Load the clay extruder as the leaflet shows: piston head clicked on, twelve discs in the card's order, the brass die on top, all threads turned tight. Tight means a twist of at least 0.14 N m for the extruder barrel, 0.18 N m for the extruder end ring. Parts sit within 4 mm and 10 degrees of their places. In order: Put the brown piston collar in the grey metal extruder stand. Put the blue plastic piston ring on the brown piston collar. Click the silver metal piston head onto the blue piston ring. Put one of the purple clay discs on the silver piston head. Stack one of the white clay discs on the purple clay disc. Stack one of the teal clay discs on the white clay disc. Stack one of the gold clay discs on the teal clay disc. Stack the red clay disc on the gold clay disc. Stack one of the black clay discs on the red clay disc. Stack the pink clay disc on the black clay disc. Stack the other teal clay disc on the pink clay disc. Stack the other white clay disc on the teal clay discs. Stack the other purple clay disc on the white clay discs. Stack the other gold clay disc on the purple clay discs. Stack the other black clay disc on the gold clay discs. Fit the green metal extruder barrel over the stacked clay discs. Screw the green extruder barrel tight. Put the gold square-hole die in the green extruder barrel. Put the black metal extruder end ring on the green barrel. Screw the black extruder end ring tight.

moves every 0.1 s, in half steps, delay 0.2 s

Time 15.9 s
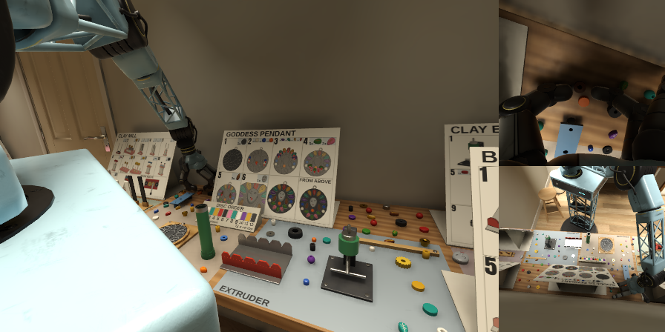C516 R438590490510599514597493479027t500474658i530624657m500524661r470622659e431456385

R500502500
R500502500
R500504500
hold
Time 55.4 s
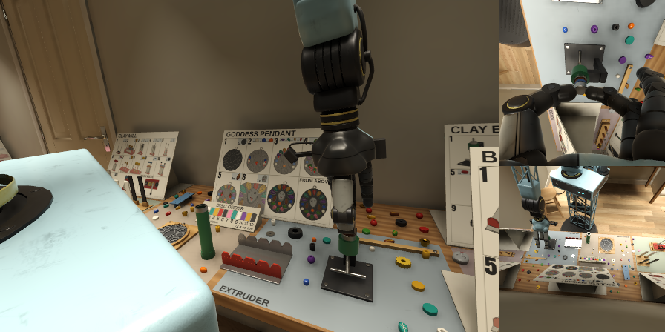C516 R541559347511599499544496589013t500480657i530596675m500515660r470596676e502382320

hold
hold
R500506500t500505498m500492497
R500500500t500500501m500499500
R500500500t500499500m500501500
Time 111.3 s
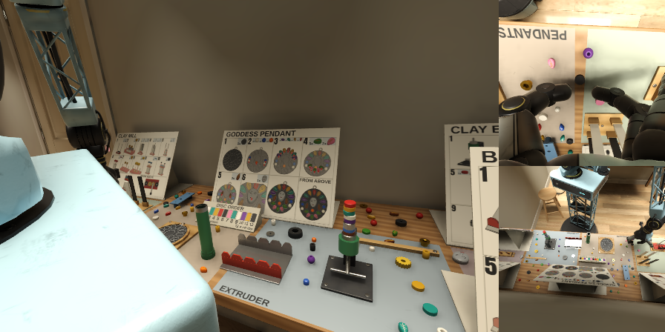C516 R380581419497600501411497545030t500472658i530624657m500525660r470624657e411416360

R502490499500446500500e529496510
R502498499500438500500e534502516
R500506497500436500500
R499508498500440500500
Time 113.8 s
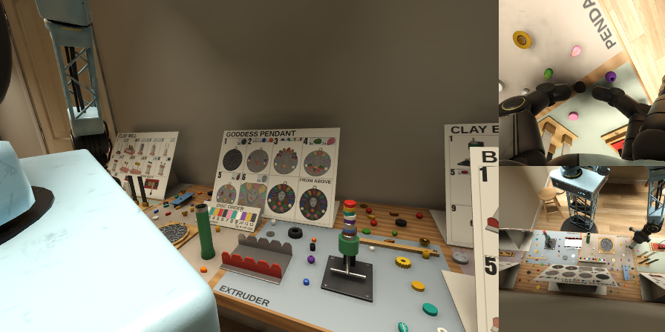C516 R379589418497600499408497461030t500472658i530625657m500525660r470624657e422422369

hold
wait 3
Rt500502500m500498500
Rt500505500m500495500
Rt500505500m500495500
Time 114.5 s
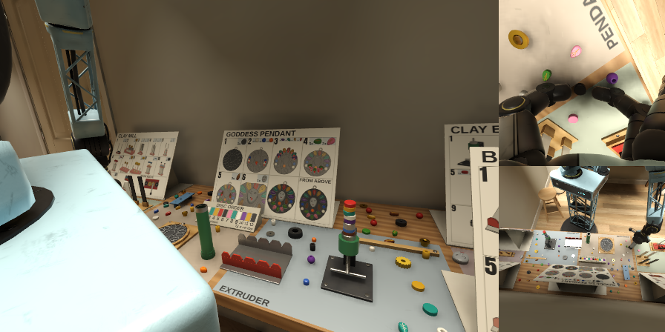C516 R379590418497600499408497461030t500472658i530625657m500525660r470624657e421424370

Rt500504500m500495500
Rt500503500m500495500
Rt500503500m500495500
Rt500503500m500495500
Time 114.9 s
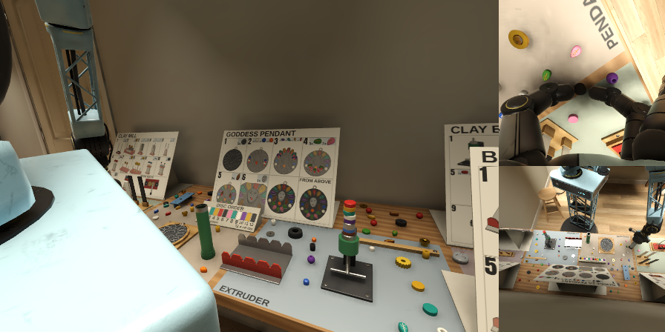C516 R379590418497600499408497461019t500477658i530625657m500519660r470624657e421424369

Rt500504500m500495500
Rt500500499m500499499
Rt500501498i500496504m500497498r500496504
Ri500493506r500495505
Rt500502499i500493506m500496499r500493506
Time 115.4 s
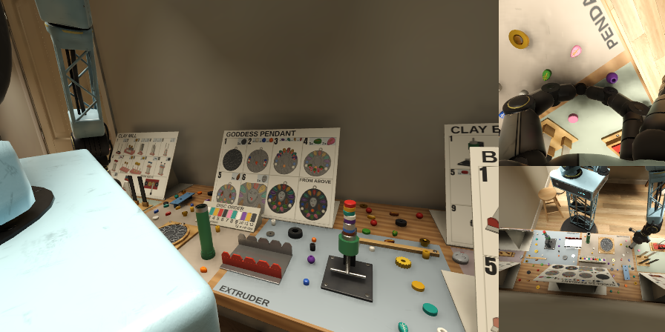C516 R379590418497600499408497461014t500479659i530625657m500516661r470624657e421424369

R502498499
R502486499i500495503
R507472496500502500500i500496503r500496503
R519452492500508500500i500495503r500495503e515458477
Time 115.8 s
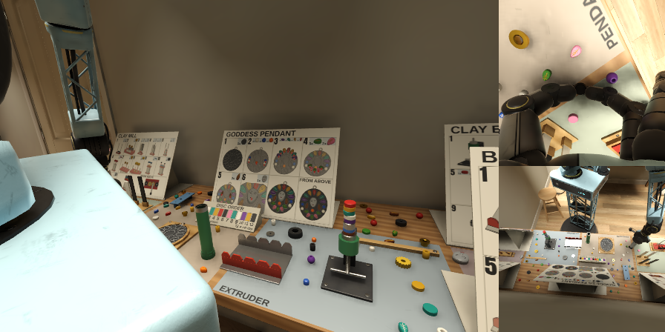C516 R379590418497600499408497461012t500479658i530618663m500515660r470617663e421423369

R537440482498516501500t500502499i500496503e524442470
R559430471498526501500r500496502
R581428463500534500500
R596432459500540500500
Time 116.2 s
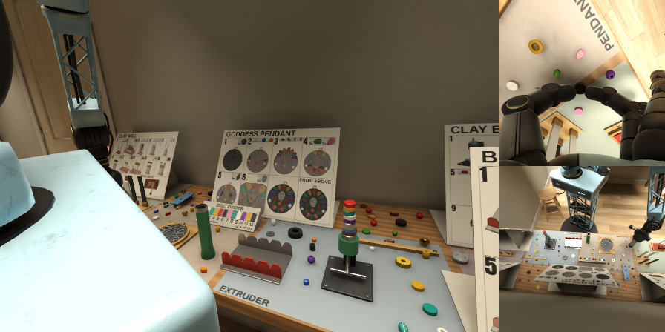C516 R383581416497600499406497466012t500479658i530612667m500514660r470612666e424415365

R602438454498544501500
R607446453497546500500
R610450450499546498500
R611454452499548498500
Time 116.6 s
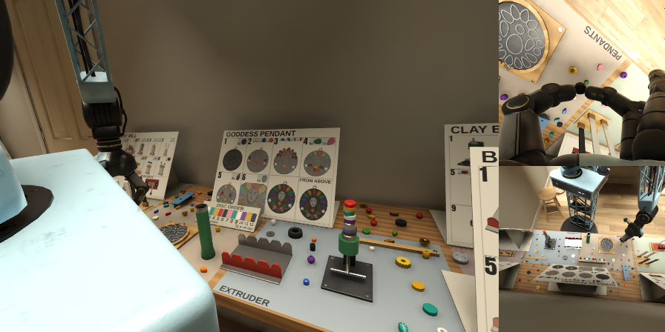C516 R402567408496600501400496493012t500479658i530611668m500514660r470610667e434399355

R612458451497548500500
R612462451497548500500
R612464451497548500500e538458445
R614466449499548498500e536462447
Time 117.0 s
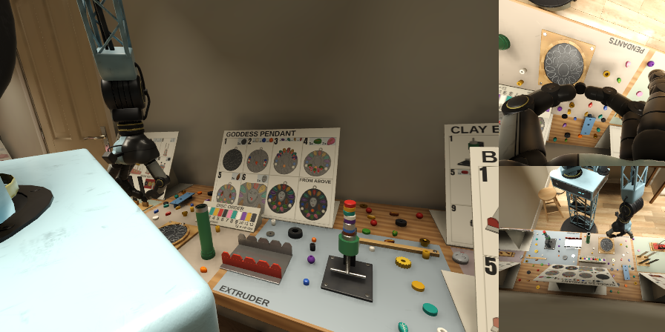C516 R425558398496600502404496528012t500479658i530611668m500514660r470610667e445387343

R614468449499548498500e537464448
R616470448499550498500
R616472448499550498500
R614474449497548500500
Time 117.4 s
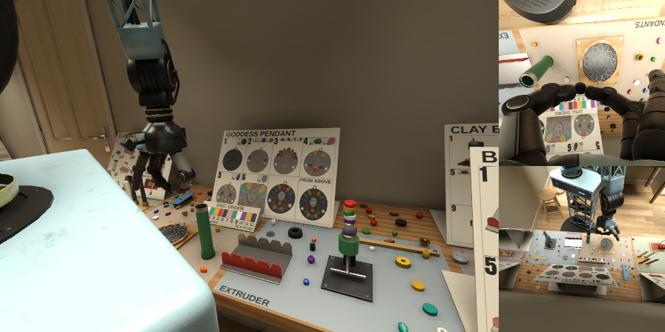C516 R448550388497600503419496559012t500479658i530611668m500514660r470610667e454378332

R616474448497548500500
R617476450499550498500
R616478448499550498500
R617480450499550498500
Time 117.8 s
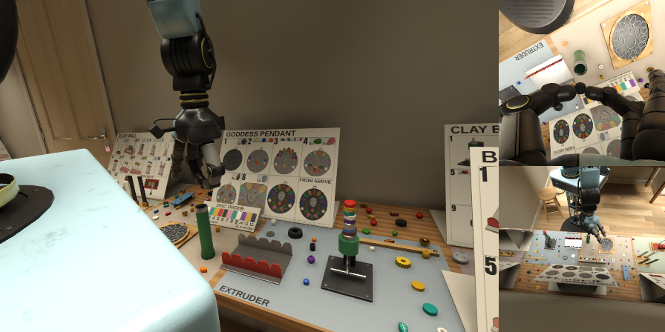C516 R476544376498600503449496586012t500479658i530611668m500514660r470610667e465372319

R617482450499550498500
R616484448499550498500e523494481
R616486448499550498500e524498485
R617490450499550498500e529502491
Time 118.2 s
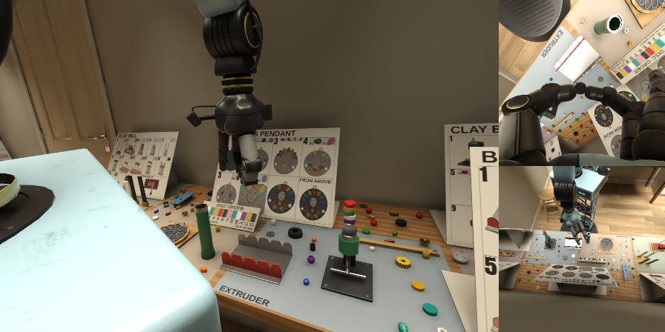C516 R497540367499600504479496598012t500479658i530611668m500514660r470610667e471370313

R617492450499550498500e532506497
R609498453499546498500e532508504
R598502458499542498500e535510510
R581508463499534498500e533512514
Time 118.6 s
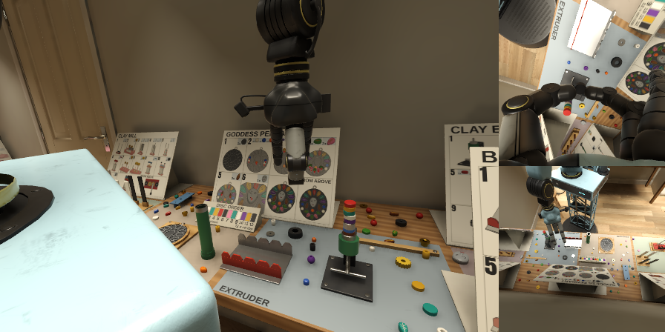C516 R524538355500600504520496598012t500479658i530611668m500514660r470610667e479371311

R564512473499526498500
R540518482499518498500
R521520491500510497500
R509512495
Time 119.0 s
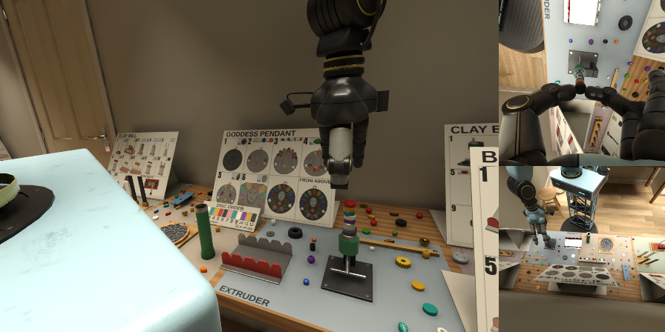C516 R540540348501600503542497591012t500479658i530611668m500514660r470610667e486373314

hold
R500500500500500500500
hold
R500502500
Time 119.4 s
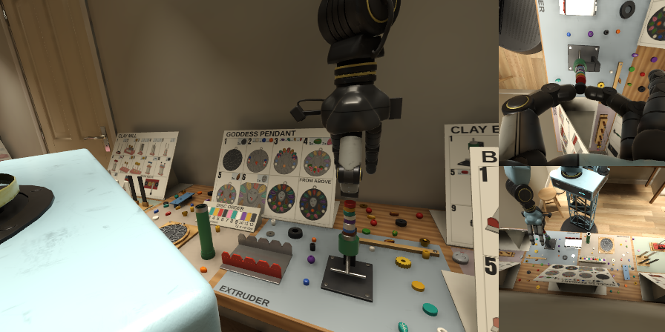C516 R542542347502600503545496589012t500479658i530611668m500514660r470610667e487374315

R500508503
R500514503
R501518502
R500516500t500502500m500496498
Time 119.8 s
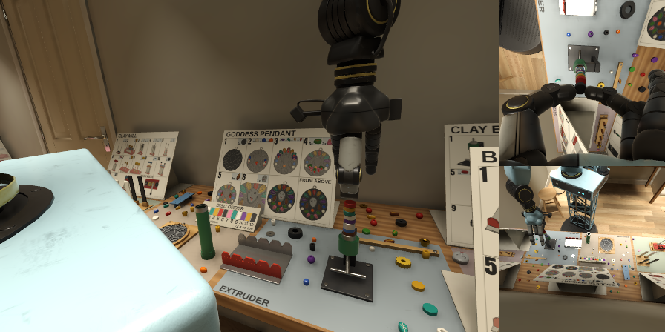C516 R542543347502600503545497589012t500479658i530611668m500514660r470610667e488375316

R500512500
R500508500
R500506500
hold
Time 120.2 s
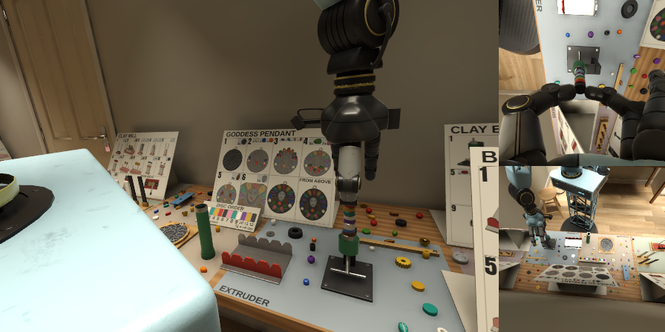C516 R542546347502600503545497589012t500479658i530611668m500514660r470610667e490376317

hold
Rm500497498
Rt500501499m500499499
Rt500499500m500500501
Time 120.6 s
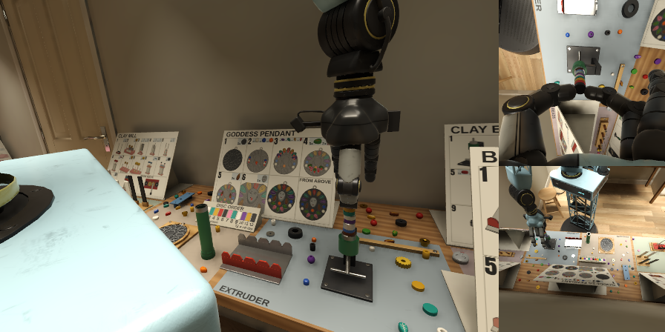C516 R542547347502600503545497589012t500479659i530611668m500514660r470610667e490376318

R500498500m500501500
R500496500m500501500
R497486503t500498500i500501499m500502500r500501499
R489478506500502500500t500496500i500507495m500507500r500507495
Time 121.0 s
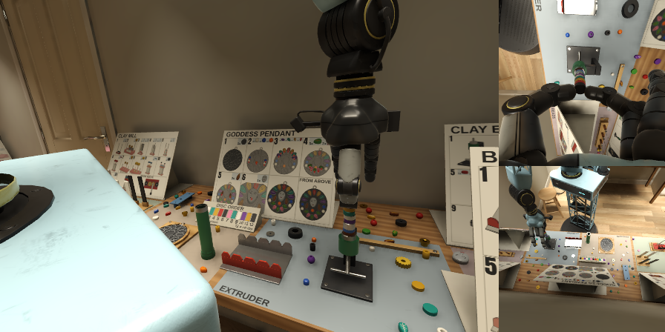C516 R542547347502600503545497589013t500479658i530611668m500514660r470610667e490376318

R469476516500508500500t500493500i500510492m500510500r500509494
R448482528501514502500i500510492m500509500r500511492
R421492542501518502500t500497500i500507494r500507495
R404502551501522502500i500505496r500505496
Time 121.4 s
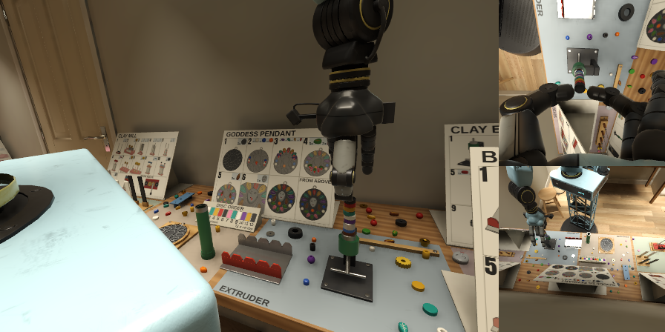C516 R539543349502600503547496588022t500475658i530616664m500520660r470616664e486374316

R395506556501524502500
R394508557501526502500r500502499
R391510557501526502500
R390514558503526503500e457504517
